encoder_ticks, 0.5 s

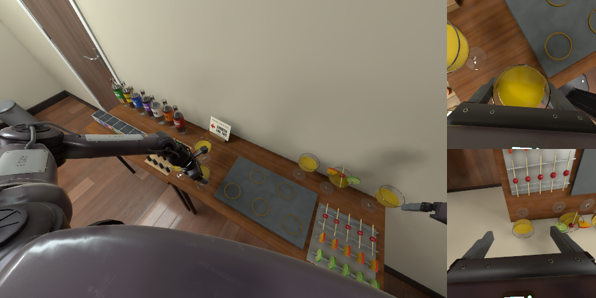R joints 85 104 -99 101 -56 -7 104, 389 -579 281, 33 -11 -94, 32 95 0, 110. L joints 63 57 -101 99 -38 -14 70, 451 199 119, 20 -27 -94, -79 -61 0, 94. Torso joints 937. Base. Camera 126 15 818, 56 14 -81, 23 -97 0
3014,3232,919,3197,1413,1972,3231,110,2760,2695,903,3177,1612,1892,2844,94,937,0,0,2048

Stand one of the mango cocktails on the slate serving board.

3014,3233,918,3198,1413,1972,3231,110,2775,2710,915,3210,1583,1882,2866,87,937,0,0,2048
